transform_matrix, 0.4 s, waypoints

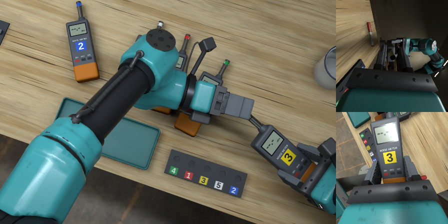R 579 -227 148, 37 61 -70, 85 -53 -1, 55. L 672 -111 179, -11 -98 -17, -27 -14 95, 27. Camera 491 11 920, 21 2 -98, 11 -99 0
right matrix: 0.372 0.849 0.374 0.579 0.592 -0.528 0.609 -0.227 0.715 -0.006 -0.699 0.148; gripper: 0.055
left matrix: 0.958 -0.265 -0.111 0.672 -0.152 -0.139 -0.979 -0.111 0.244 0.954 -0.174 0.179; gripper: 0.027

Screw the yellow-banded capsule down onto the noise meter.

right matrix: 0.372 0.849 0.375 0.579 0.591 -0.528 0.610 -0.226 0.716 -0.005 -0.698 0.149; gripper: 0.045
left matrix: 0.927 0.321 -0.194 0.670 -0.030 -0.452 -0.892 -0.111 -0.374 0.832 -0.409 0.176
